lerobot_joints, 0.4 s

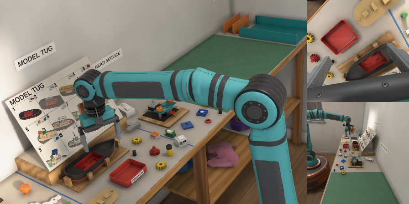R joints -36 2 95 -1 83 36, 563 366 188, 1 0 -100, 0 100 0, 110. Camera -713 709 1051, 80 -35 -49, -46 -88 -12
{"j1.pos": -36.2, "j2.pos": 2.0, "j3.pos": 94.6, "j4.pos": -0.5, "j5.pos": 82.8, "j6.pos": 36.1, "grip.pos": 100}

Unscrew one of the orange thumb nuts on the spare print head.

{"j1.pos": -30.8, "j2.pos": -1.4, "j3.pos": 99.4, "j4.pos": -6.1, "j5.pos": 71.0, "j6.pos": 30.2, "grip.pos": 89}
